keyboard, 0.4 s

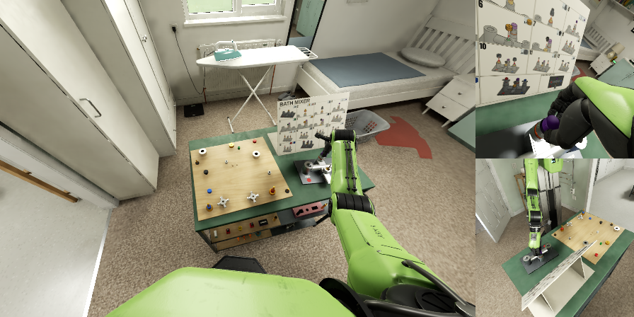R 445 622 510, 0 100 0, 63 0 78, 19, tips 15 28 124, 23 63 125, 6 61 125, -10 43 56. Base. Camera 733, 0 80 60, 100 0 0

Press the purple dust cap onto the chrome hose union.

> r3 x14 thumb -1 -2 1 index 0 0 -1 middle 0 -1 -1
